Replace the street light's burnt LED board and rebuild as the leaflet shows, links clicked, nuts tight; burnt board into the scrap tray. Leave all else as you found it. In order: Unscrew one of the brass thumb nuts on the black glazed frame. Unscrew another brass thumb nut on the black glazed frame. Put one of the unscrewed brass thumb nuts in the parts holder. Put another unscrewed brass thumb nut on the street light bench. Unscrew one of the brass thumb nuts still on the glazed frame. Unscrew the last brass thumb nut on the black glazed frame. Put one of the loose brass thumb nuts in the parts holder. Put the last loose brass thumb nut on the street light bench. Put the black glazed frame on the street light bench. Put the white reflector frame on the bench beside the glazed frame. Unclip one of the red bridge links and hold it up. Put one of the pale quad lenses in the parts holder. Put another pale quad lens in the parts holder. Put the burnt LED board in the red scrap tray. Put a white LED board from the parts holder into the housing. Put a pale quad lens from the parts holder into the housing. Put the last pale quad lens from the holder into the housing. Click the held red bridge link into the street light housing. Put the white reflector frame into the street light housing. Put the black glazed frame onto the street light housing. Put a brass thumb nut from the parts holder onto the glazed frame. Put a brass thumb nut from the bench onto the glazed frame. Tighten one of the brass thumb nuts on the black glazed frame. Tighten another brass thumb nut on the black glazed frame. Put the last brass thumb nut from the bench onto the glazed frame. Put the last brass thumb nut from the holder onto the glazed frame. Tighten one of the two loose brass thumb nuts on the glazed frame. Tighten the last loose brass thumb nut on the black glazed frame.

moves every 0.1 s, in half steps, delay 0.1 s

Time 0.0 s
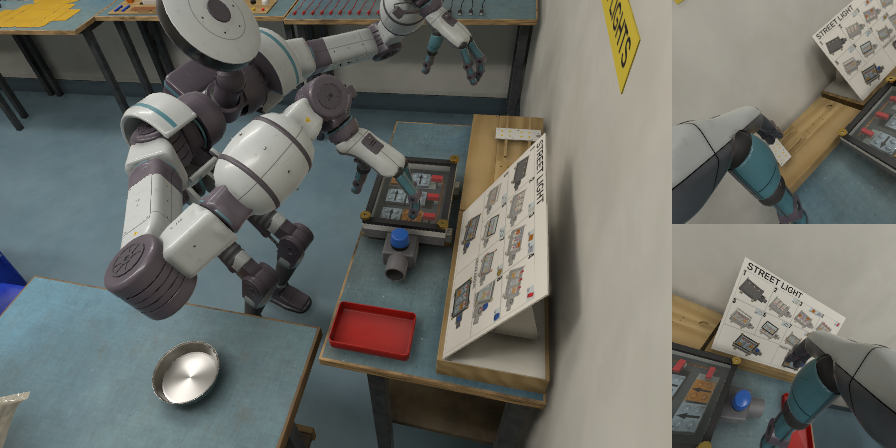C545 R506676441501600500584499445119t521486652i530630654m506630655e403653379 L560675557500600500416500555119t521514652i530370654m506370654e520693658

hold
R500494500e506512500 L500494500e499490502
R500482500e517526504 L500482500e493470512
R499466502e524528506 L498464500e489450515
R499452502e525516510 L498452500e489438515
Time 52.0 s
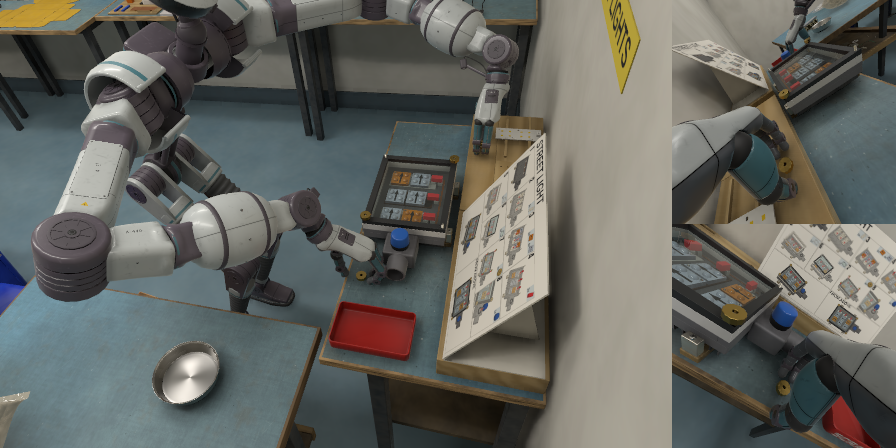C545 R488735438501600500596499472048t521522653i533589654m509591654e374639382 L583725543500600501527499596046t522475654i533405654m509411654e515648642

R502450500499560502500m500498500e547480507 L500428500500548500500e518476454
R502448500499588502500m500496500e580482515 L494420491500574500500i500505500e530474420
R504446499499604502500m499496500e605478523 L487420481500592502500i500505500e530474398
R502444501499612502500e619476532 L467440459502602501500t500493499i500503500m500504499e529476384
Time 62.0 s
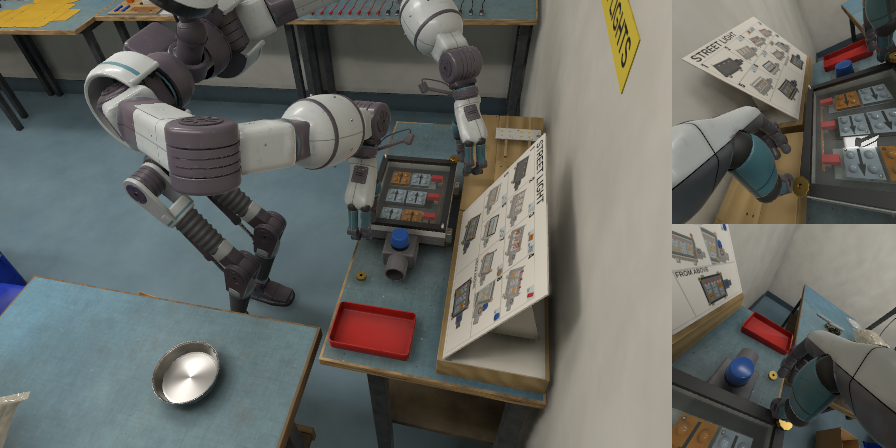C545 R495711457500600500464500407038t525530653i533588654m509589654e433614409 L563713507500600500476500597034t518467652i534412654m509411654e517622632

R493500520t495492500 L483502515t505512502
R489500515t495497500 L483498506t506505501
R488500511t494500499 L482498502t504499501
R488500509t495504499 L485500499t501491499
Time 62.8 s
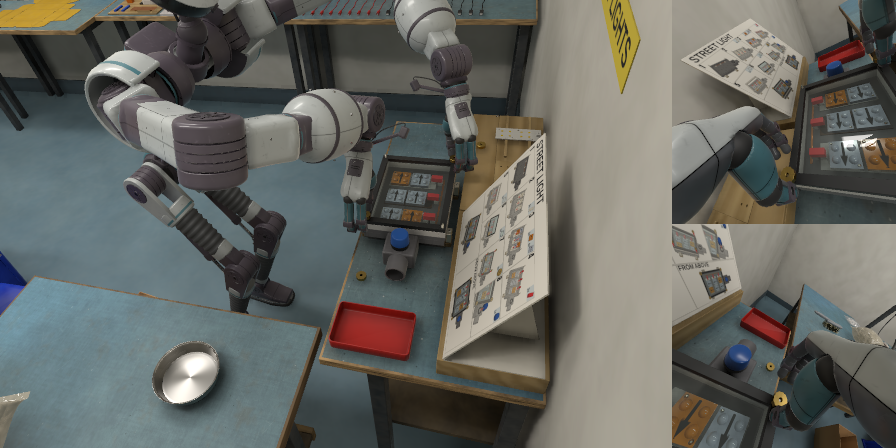C545 R493711463500600500464500407049t520519654i533588654m509589654e435614411 L558714511500600500476500597048t520480654i534412654m509411654e515620636

R483500490t500511499 L491498480t503486499
R486502487t501512499 L495500479t502485498
R490500484t503513499 L501498477t500484498
R495500479t505512499 L507500478t497486497
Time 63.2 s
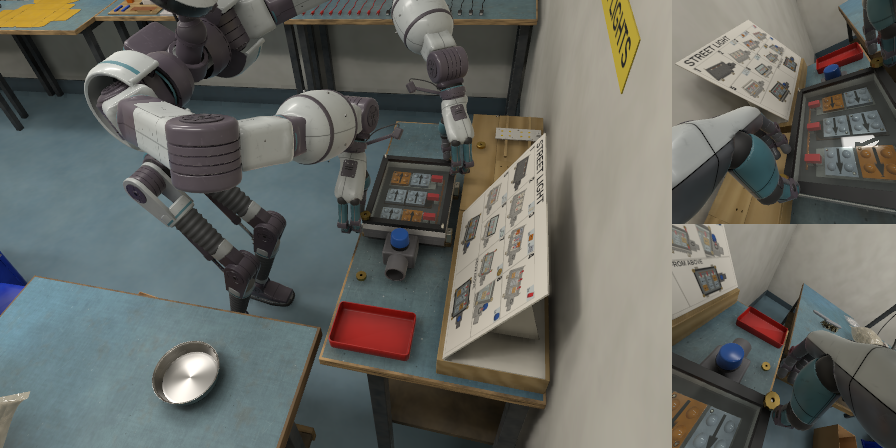C545 R489711463500600500464500407046t517522653i533588654m509589654e433614409 L555713508500600500476500597045t524477654i534412654m509411654e515619633

R499502478t507510499 L512500481
R505502480t508507499 L515502486t495496499
R510500483t507502500 L518500489t497504501
R513500484t506499500 L519500493t499508502
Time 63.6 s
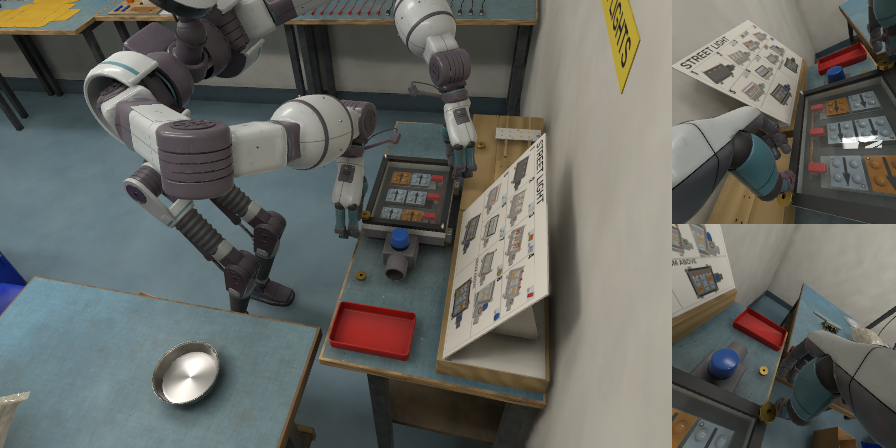C545 R488711459500600500464500407034t518534652i533588654m509589654e430614407 L556713504500600500476500597030t523463651i534412654m509411654e517619630

R516500488t505496501 L518500500t500509501
R518502491t504494501 L518502506t500509501
R518500498t499494501 L517502510t499510501
R517500504t497494501 L514502515t498510501e498504509
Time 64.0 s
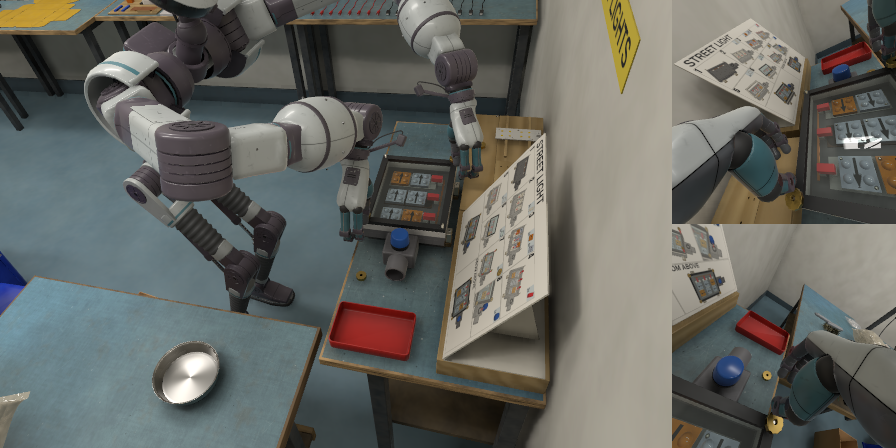C545 R491711455500600500464500407034t525534652i533588654m509589654e430614407 L560713503500600500476500597034t523466652i534412654m509411654e517621629

R517500510t496493501e514494513 L511502520t497511501e499500511
R514500515 L506504523t496513502
R511500520t497491501 L500502525t497515502
R505500521t496489501 L494504524t499516502
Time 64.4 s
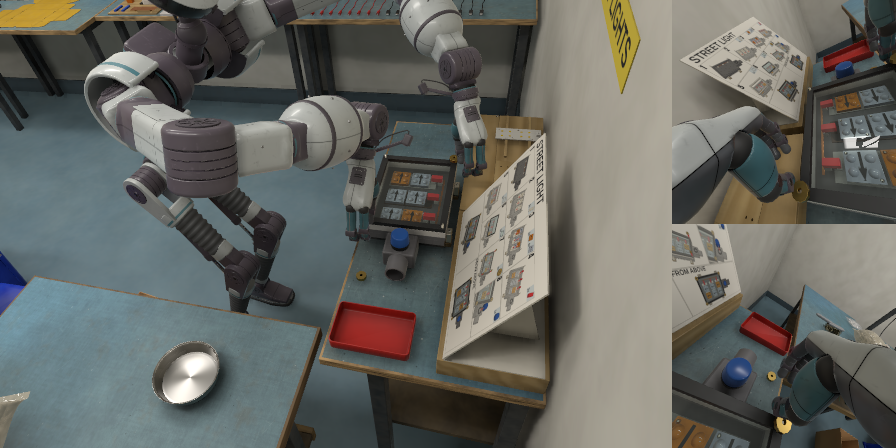C545 R494711456500600500464500407034t523534652i533588654m509589654e432614409 L563713505500600500476500597033t521466652i534412654m509411654e517622630

R499500523t495489501 L489504523t502517502
R495500522t494489501 L483502516t505513502
R490500519t493492501 L483498508t506506501
R487500514 L484498504t504497500
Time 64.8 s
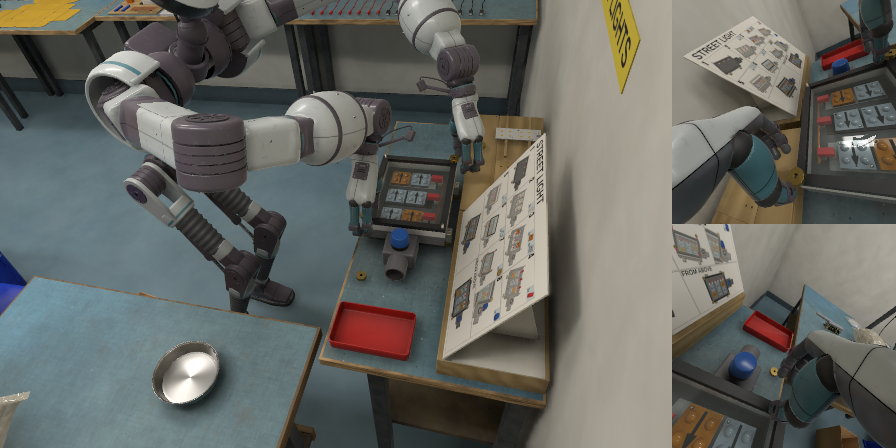C545 R496711460500600500464500407041t525527653i533588654m509589654e435614411 L562714509500600500476500597048t517480653i534412654m509411654e516622634

R486500510t494500500 L484500502t501490499
R485500508t495503499 L485500499t501488499
R484500504t496506499 L484500496t501487499
R482500500t497507499 L485498489t502487499e500486492
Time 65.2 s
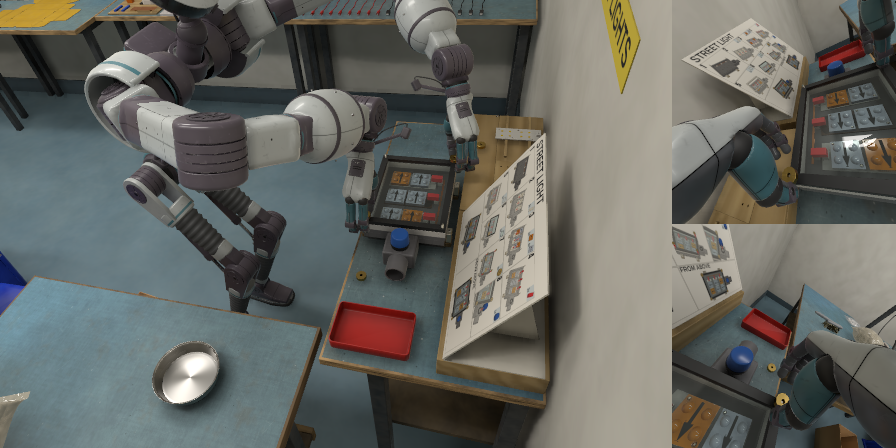C545 R494711463500600500464500407049t520519654i533588654m509589654e435614411 L558713511500600500476500597049t520481654i534412654m509411654e515621636

R483500496t499509499 L486498485t503487498
R484500492t500510499 L489496482t503486498
R485500489t503510499 L495498479t503485498
R488500484t504511499 L501498477t501485498
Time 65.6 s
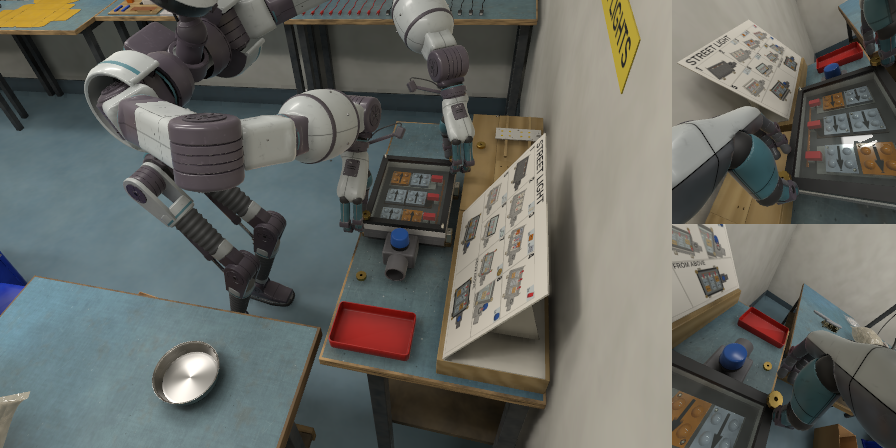C545 R490711463500600500464500407046t516522653i533588654m509589654e434614410 L555713509500600500476500597046t522478654i534412654m509411654e515619635

R493502479t505511499 L505500478t498485498
R499502478t506510499 L509500479t495489498
R503500479t508509499 L514502482t495495499
R508500482t509505500 L517502487t496502500
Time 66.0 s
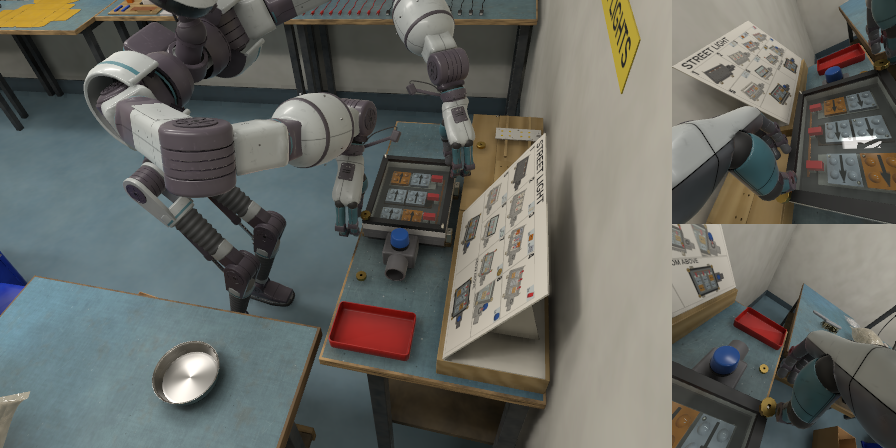C545 R488711460500600500465500406040t515528653i533588654m509589654e431614408 L555713505500600500476500597032t525464652i534412654m509411654e516619631

R512500483 L517502494t499508501
R515500486t507498501 L518500498t500510501
R518500489t505495501 L519500501t500509501
R518502498t503494501e508498506 L518502508t499509501
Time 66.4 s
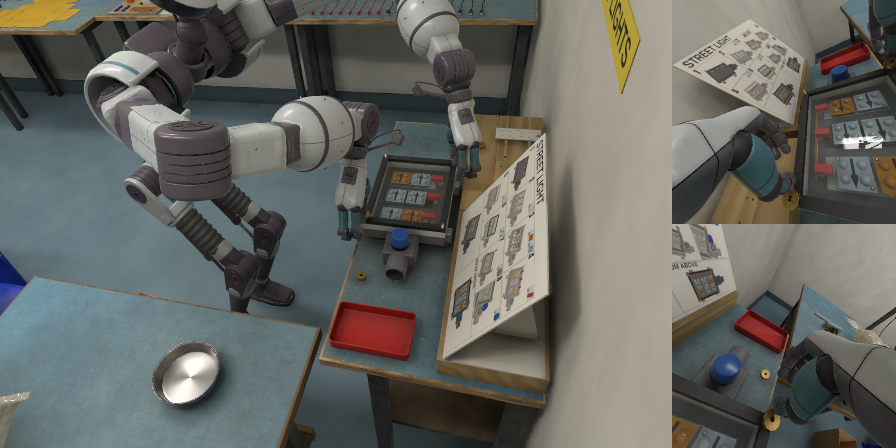C545 R489711456500600500464500407032t522536652i533588654m509589654e429614406 L558713503500600500476500597032t522465652i534412654m509411654e517621629

R519502501t498494501e511494512 L516502515t498509501e500502508
R518500508t496494501 L511502520t497509502e497500511
R516498513t495493501 L508502523t497511502
R510500516t495493500 L502504524t497513502
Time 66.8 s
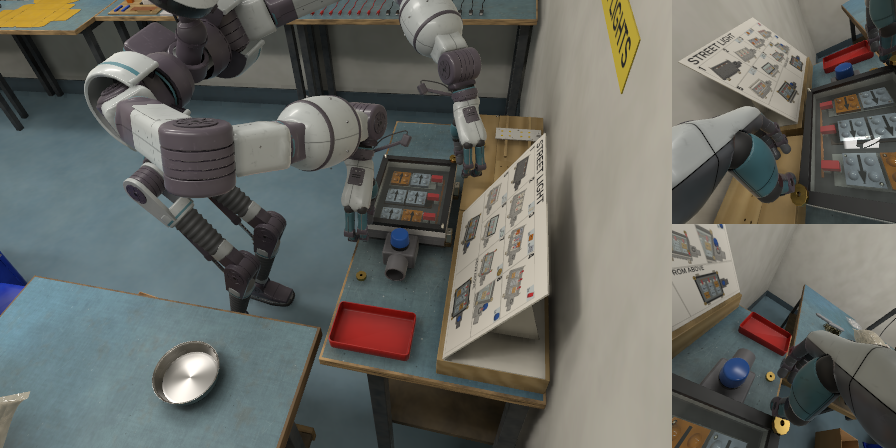C545 R494711456500600501464501407035t525533653i533588654m509589654e431614408 L562713504500600500476500597033t523466652i534412654m509411654e517621629

R507500519t495491501 L496504524t499515502
R501500522t495490501 L489504523t501516502
R495500522t494490501 L486502518t503514502
R490500519 L482500511t506509501
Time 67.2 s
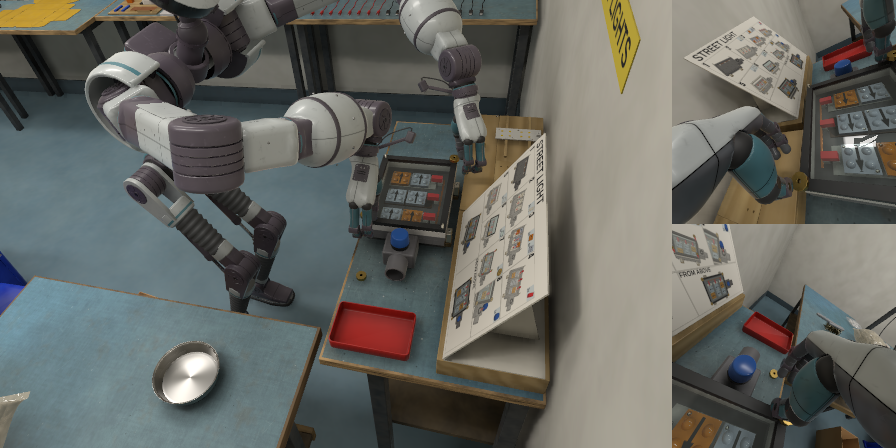C545 R496711459500600500464500407038t524530653i533588654m509589654e434614410 L563713508500600500476500597042t516474653i534412654m509411654e516622633

R487500516t493494500 L481498507t506503501
R485500516t493498499 L483500506t504498500
R488500517t494502499 L485500508t503495500
R498500523t495505499 L486500518t502493499e492494518
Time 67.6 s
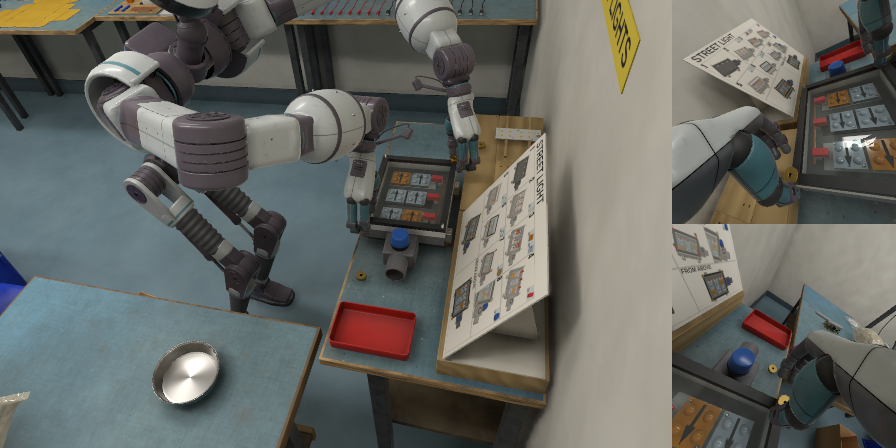C545 R495711462500600500464500407048t522520654i533588654m509589654e436614411 L559713510500600500476500597051t521483654i534412654m509411654e515621636

R505500528t498506499 L488500528t501492499e489490523
R507500521t503505500 L495500522t499494499e492496518
Rt505504500 L498500509
Lt498497500
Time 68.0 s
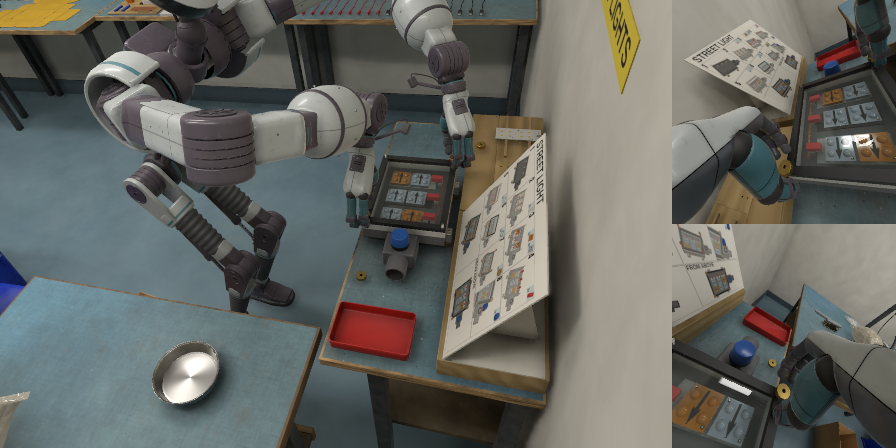C545 R495711467500600500464500407043t517525653i533588654m509589654e439614414 L557713515501600500476500597043t523475653i534412654m509411654e514620640

hold
Lt499499500
hold
R496500493 L502500493
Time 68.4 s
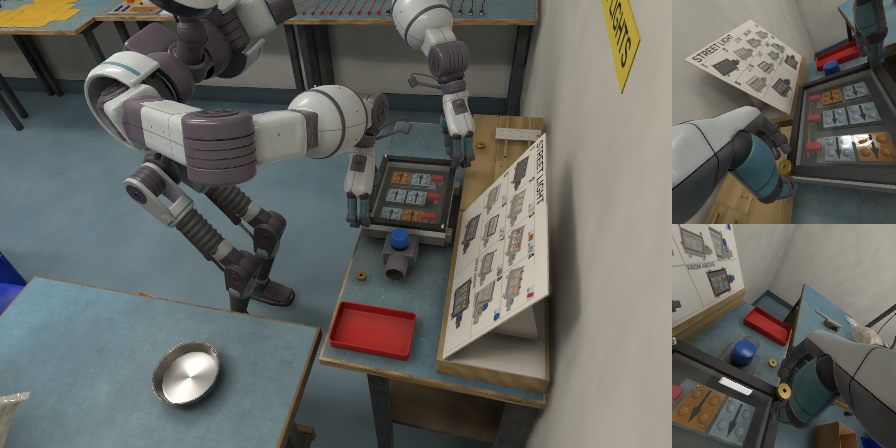C545 R495711467500600500464500407041t521527653i533588654m509589654e439614414 L557713514500600500476500597040t522472653i534412654m509411654e514620640

R493500479 L505500480
R487500474 L503502472
R483500482 L496500476
R483502490t500504500 L491498482
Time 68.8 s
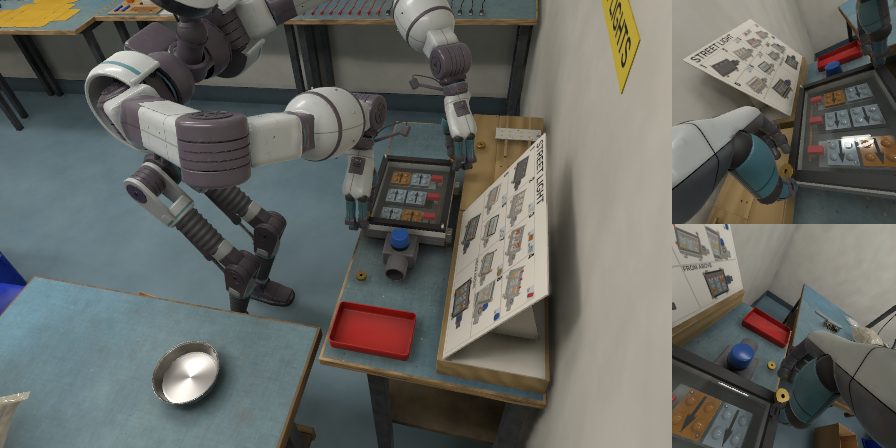C545 R494711464500600500464500407044t521524653i533588654m509589654e436614412 L557713512500600500476500597043t521476654i534412654m509411654e515621637

R484502492t499508499 L490498484t501493499
R484502492t499510499 L491498482t501491499
R484502487t499512499 L495498479t502489499
R487502483t500514499 L501498477t501487498e504492483
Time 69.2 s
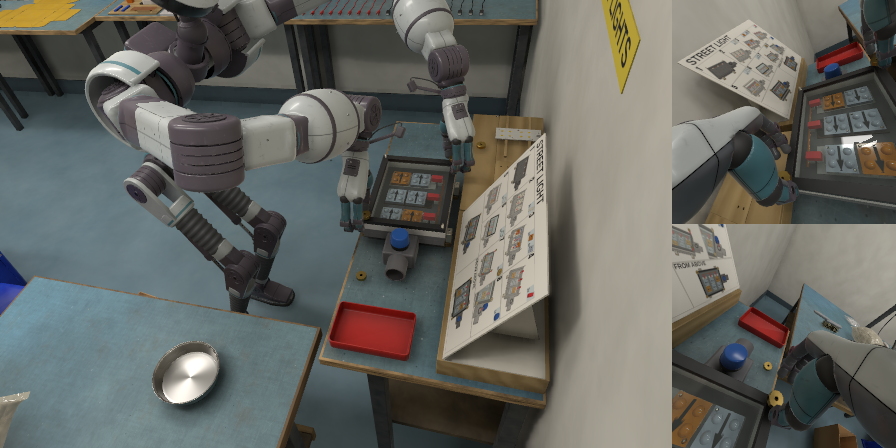C545 R491711463500600500464501407048t521520654i533588654m509589654e434614410 L556713509500600500476500597047t521480654i534412654m509411654e515620635

R491502480t502515499 L504500476t500486498
R497502478t505514499e488494493 L511500479t497486498
R503500479t507511499 L517500484
R510500481t507506499 L520502491t495496499
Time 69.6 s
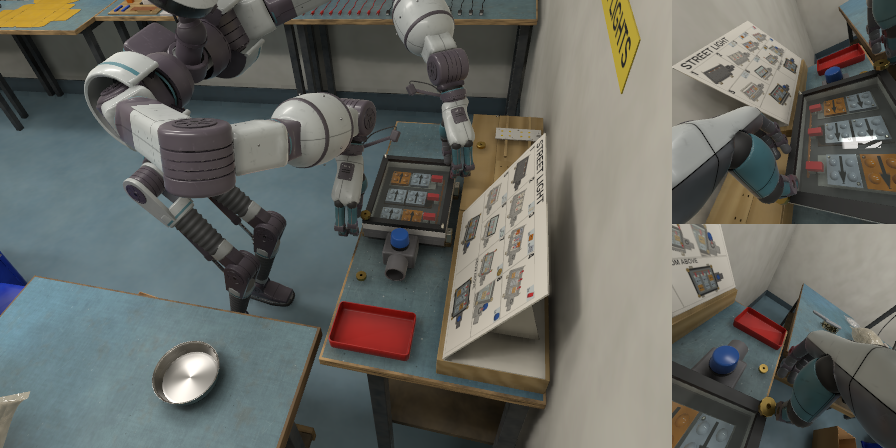C545 R487711460500600500465500407037t517531653i533588654m509589654e431614408 L555713504500600500476500597036t525468652i534412654m509411654e516619630

R513500484t507501500 L521502495t495499500
R514500488t504497500 L520500499t497503500
R514500490t500493501 L520500505t498505501
R516500496t499491501 L517502510t499506501
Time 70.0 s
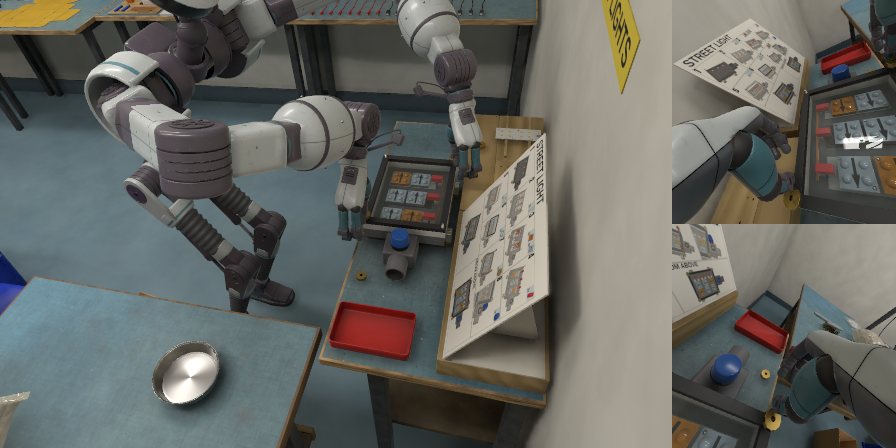C545 R490711456500600500464500407031t524537652i533588654m509589654e429614407 L559713503500600500476500597032t521464652i534412654m509411654e517621629

R519500501t498491501 L514502515t499508501
R518502506t498492501 L509500518t500509501
R515502511t498492501 L503500522t500510502
R513500517t498491501 L497502521t500512502e493496520
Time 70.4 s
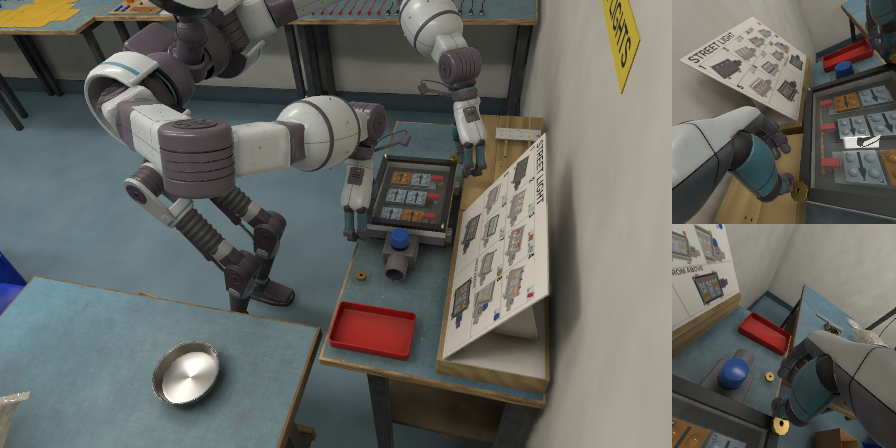C545 R493711455500600500464500407036t523532652i533588654m509589654e431614408 L562713505500600500476500597033t520465652i534412654m509411654e517622630

R509500520t498490501 L493502522t502513502e494494516
R503500522t497489501 L486502520t504513502
R497500521t495490501 L483502515t506511502
R495500520t494492501 L481498507t507507501
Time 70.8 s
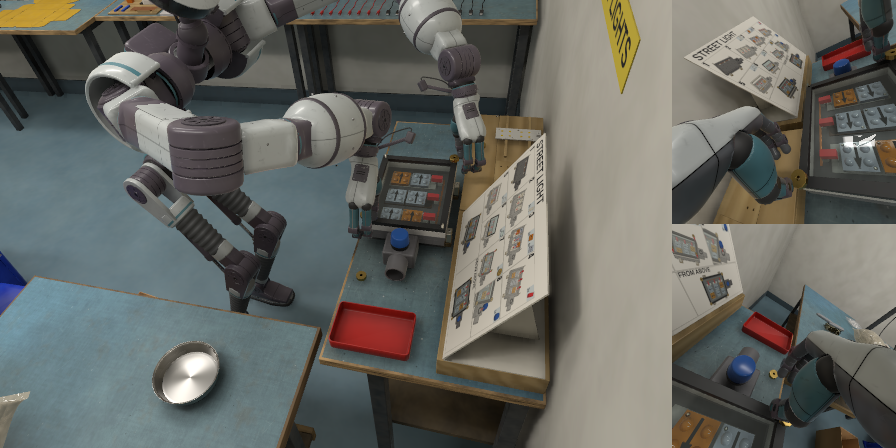C545 R496711458500600500464500407040t525528653i533588654m509589654e434615410 L562713509500600500476500597041t516474653i534412654m509411654e516622634

R490500517 L480498503t507502500
R487500516t494499500 L481500499t506498500
R487500514t494502500 L484500496t504495500
R494502518t495505499e511494512 L486500493t502493500
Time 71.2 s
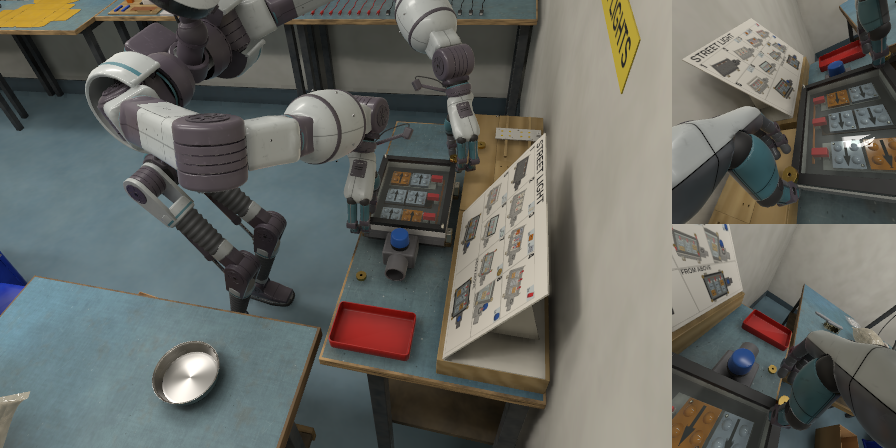C545 R495711462500600500464500407049t522519654i533588654m509589654e435615411 L559713510500600500476500597049t523482654i534412654m509411654e515621636

R502502526t497507499 L485498491t502491499
R507500527t501507499 L488498486t501490499
Rt503504500 L492500483t500488499
Rt503503500 L497498480t499488499
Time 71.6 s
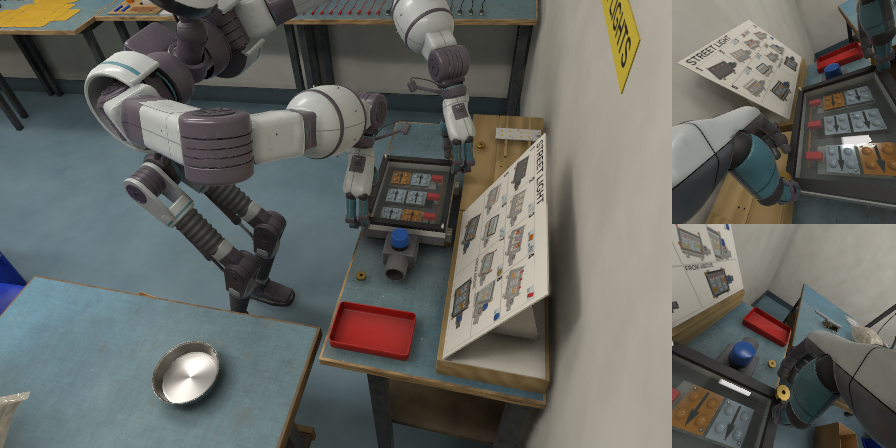C545 R494711467500600500464500407043t518525653i533588654m509589654e438614414 L556713509500600500476500597047t524479654i534412654m509411654e515620635

Rt503501500 L501498479t498487499
L507498478
L512500481t495490498
L517500485t494495498e504498484
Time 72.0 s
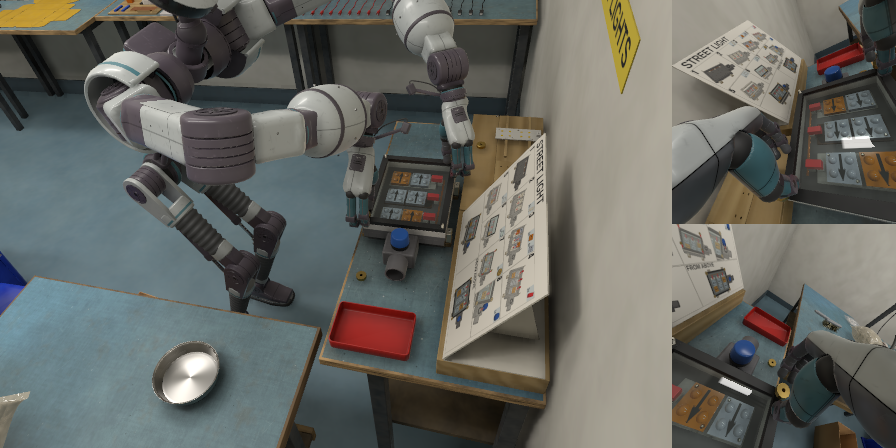C545 R494711467500600500464500407040t521528653i533588654m509589654e438614414 L555713506500600500476500597040t526472654i534412654m509411654e516620632

L519500487t494498499
L516500482t494502500
L508502473t498505501
L491500480t501507501
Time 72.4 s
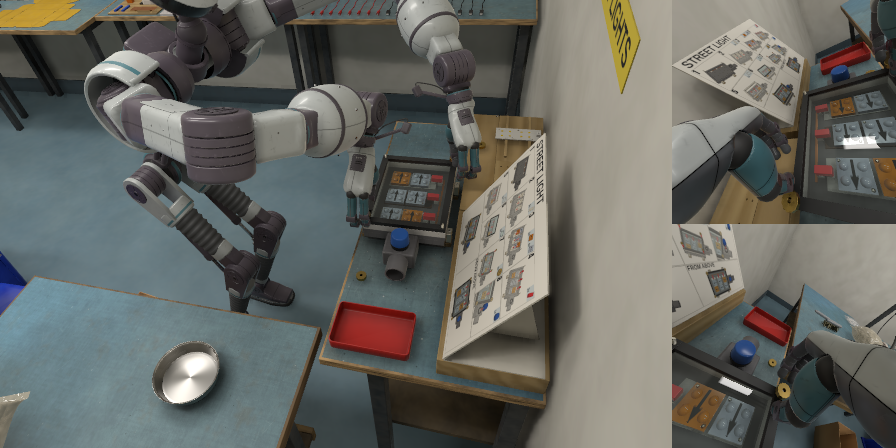C545 R495711467500600500464500407040t521528653i533588654m509589654e439614414 L558713502500600500476500597032t521465652i534412654m509411654e517620628

L469498499
L458498523e487478530
L463500540e485482539
L482498550e483494549
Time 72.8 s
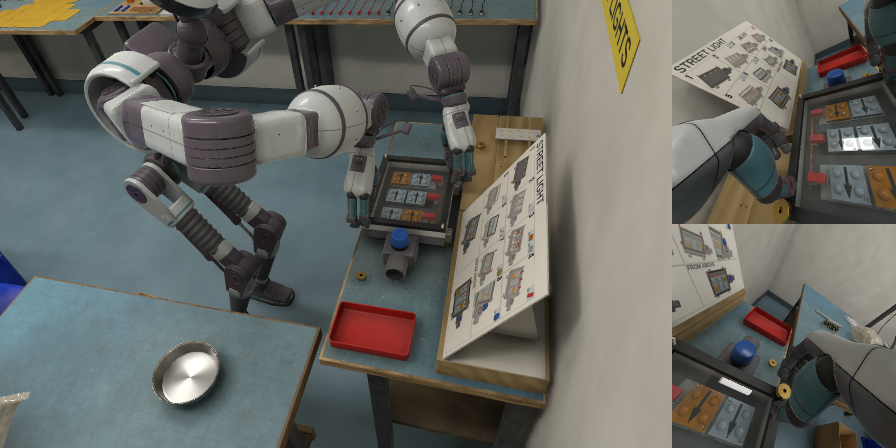C545 R495711467500600500464500407040t521528653i533588654m509589654e439614414 L554713501500600500476500597039t521471653i534412654m509411654e517618628

L500500551e485506549
L520502547e489514540
L534500537e494518526
L531500523e498516515
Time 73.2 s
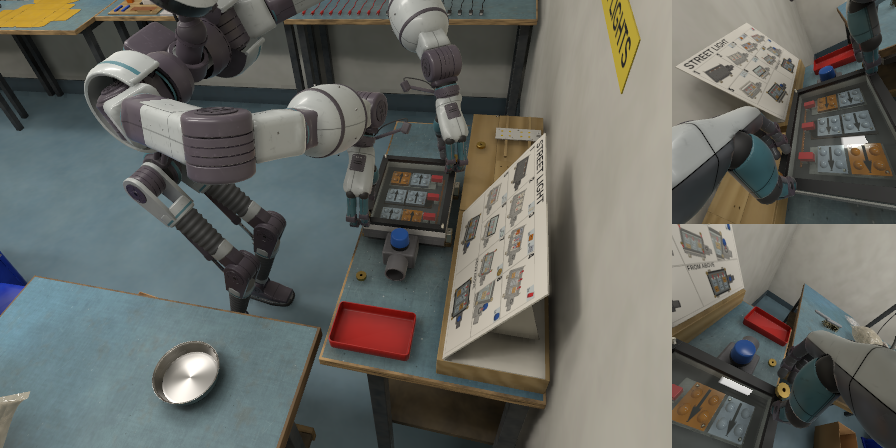C545 R495711467500600500464500407040t521528653i533588654m509589654e439614414 L552713510501600500476500597039t521472653i534412654m509411654e514618638

L515500511e500510506
hold
R500500500
hold
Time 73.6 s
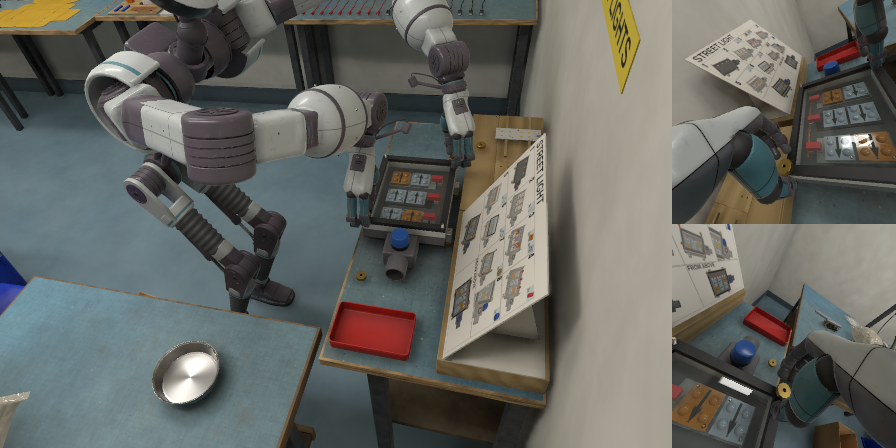C545 R495711467500600500464500407040t521528653i533588654m509589654e438614414 L557713515500600500476500597039t521472653i534412654m509411654e514621640

R498500492 L502502493
R493500479 L507502480
R487500474 L503500472
R483502482 L496498476e505492480
